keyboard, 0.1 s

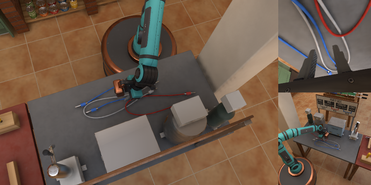R 8 1099 401, -39 92 -10, 25 0 -97, 34. Camera 1161, 6 93 35, 100 -7 0

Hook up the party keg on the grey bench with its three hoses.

> a15 r4 s6 k1 q1 j4
